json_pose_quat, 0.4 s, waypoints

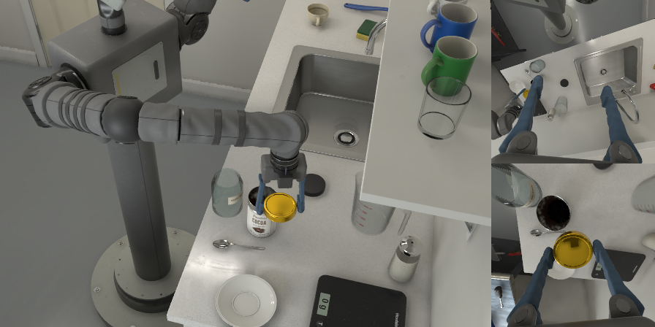R 627 -37 182, 1 0 -100, 71 70 1, 84. L 323 241 538, 0 0 -100, 0 100 0, 124. Camera 1121 -766 1276, -43 52 -73, 76 65 2
{"right": {"position": [0.627, -0.037, 0.182], "rotation": [0.005, 0.385, 0.923, 0.001], "gripper": 0.084}, "left": {"position": [0.323, 0.241, 0.538], "rotation": [0.000, 0.000, -1.000, 0.001], "gripper": 0.124}}

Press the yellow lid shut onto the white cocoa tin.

{"right": {"position": [0.554, -0.008, 0.164], "rotation": [-0.003, 0.384, 0.923, -0.001], "gripper": 0.070}}
